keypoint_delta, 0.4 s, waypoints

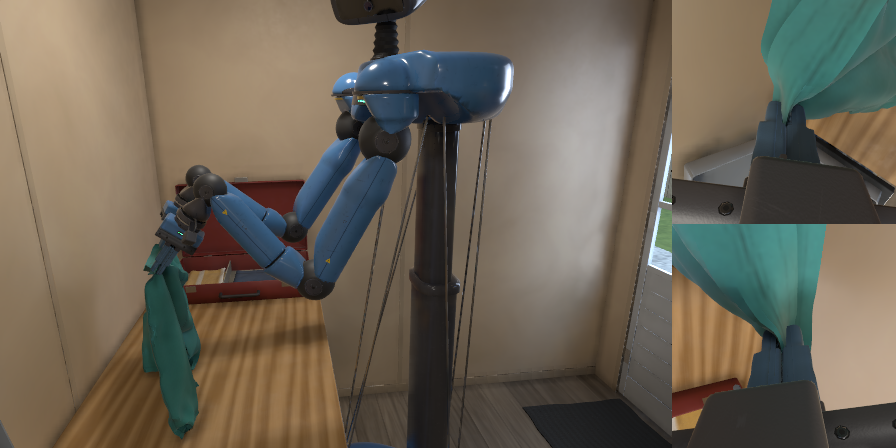R -513 400 1238, -51 85 -9, -74 -50 -45, 5. L -424 369 969, -60 80 -7, 78 60 16, 5. Base. Camera 785, -1 27 96, 100 2 0

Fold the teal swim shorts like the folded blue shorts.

R497449543466480492475480503 L466458524477484497487487501 B500500500
